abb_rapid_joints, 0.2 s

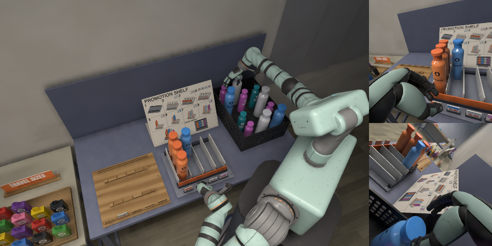R joints 40 53 -10 45 115 -98 -45, 518 -477 259, 0 0 -100, 58 81 0, 55, tips 13 6 105, 20 73 106, 6 73 105. L joints 15 57 -61 141 17 -71 128, 290 106 226, 8 -57 -82, -99 -16 1, 13, tips 13 -27 104, 20 -52 106, 6 -52 105. Torso joints 438. Base. Camera 48 576 1348, 38 -49 -79, -80 -60 -1
T_ROB_R: MoveAbsJ [40.3,52.6,-9.9,44.6,115.2,-98.1,-44.7], vmax, fine, tool0;
T_ROB_R: g_MoveTo 54.5;
T_ROB_R: Set_thumb [13.0,5.8,105.0];
T_ROB_R: Set_index [20.0,72.9,105.7];
T_ROB_R: Set_middle [5.7,73.0,105.2];
T_ROB_L: MoveAbsJ [14.9,57.4,-61.0,141.0,17.5,-71.2,128.0], vmax, fine, tool0;
T_ROB_L: g_MoveTo 12.6;
T_ROB_L: Set_thumb [12.7,-27.0,104.5];
T_ROB_L: Set_index [19.9,-52.0,105.6];
T_ROB_L: Set_middle [5.6,-52.2,105.1];
Set_torso [437.8];
Set_base [0.0,0.0,0.0];

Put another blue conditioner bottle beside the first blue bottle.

T_ROB_R: MoveAbsJ [40.5,51.0,-9.9,41.4,113.7,-96.5,-48.1], vmax, fine, tool0;
T_ROB_R: g_MoveTo 54.2;
T_ROB_R: Set_thumb [13.1,6.1,105.0];
T_ROB_R: Set_index [19.9,73.4,105.7];
T_ROB_R: Set_middle [5.6,73.2,105.3];
T_ROB_L: g_MoveTo 12.4;
T_ROB_L: Set_thumb [12.8,-26.8,104.5];
T_ROB_L: Set_index [19.9,-52.1,105.5];
T_ROB_L: Set_middle [5.6,-52.3,105.1];
